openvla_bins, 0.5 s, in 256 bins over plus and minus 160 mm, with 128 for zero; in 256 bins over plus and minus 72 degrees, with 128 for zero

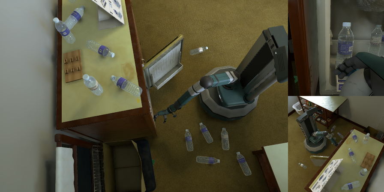R 147 235 1749, -20 84 50, -97 -25 4, 74, tips 15 2 124, 21 91 125, 4 91 126. Base. Camera 2001, -12 -35 -93

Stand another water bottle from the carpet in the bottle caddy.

213 189 122 144 106 101 195 128 128 128 128 128 128 128 128 128 128 128 128
